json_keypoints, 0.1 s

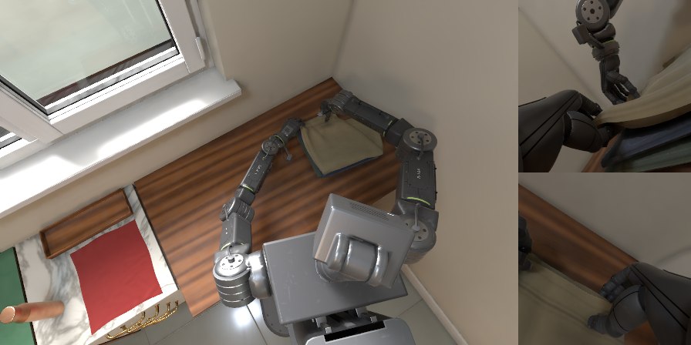R 651 -246 47, -14 0 -99, 99 0 -14, 23, tips 13 20 105, 18 55 105, 3 56 105, -11 56 102, -23 57 92. L 625 -129 47, 42 -57 -71, -42 57 -71, 0, tips 16 -41 101, 19 -54 107, 2 -47 105, -11 -41 102, -23 -43 92. Base. Camera 50 124 1068, 37 -3 -93, -21 -98 -5
{"right": {"points": [667.7, -245.5, 166.0, 629.2, -245.9, 50.3, 671.8, -246.1, 44.2], "thumb": [13.0, 19.8, 104.9], "index": [17.7, 55.3, 105.2], "middle": [3.5, 55.6, 105.2], "ring": [-10.7, 55.6, 102.3], "little": [-23.3, 56.7, 92.1]}, "left": {"points": [574.1, -61.1, 132.0, 620.4, -123.6, 40.2, 628.7, -135.0, 54.3], "thumb": [15.9, -41.4, 101.3], "index": [19.2, -54.2, 107.1], "middle": [1.7, -46.5, 105.2], "ring": [-10.5, -40.5, 102.5], "little": [-22.8, -42.5, 91.6]}, "base": [0.0, 0.0, 0.000]}

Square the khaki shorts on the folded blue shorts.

{"right": {"points": [672.4, -246.1, 165.0, 629.2, -246.2, 49.8, 683.8, -246.4, 42.5], "thumb": [12.0, 11.2, 103.8], "index": [17.7, 59.0, 105.2], "middle": [3.5, 59.4, 105.2], "ring": [-10.6, 59.8, 102.3], "little": [-23.3, 61.8, 92.0]}, "left": {"points": [574.2, -61.4, 131.8, 620.5, -124.0, 39.9, 628.8, -135.4, 54.1], "thumb": [18.1, -67.2, 84.1], "index": [16.0, -25.9, 94.8], "middle": [3.7, -36.2, 99.5], "ring": [-10.5, -40.9, 102.5], "little": [-22.7, -42.5, 91.6]}}
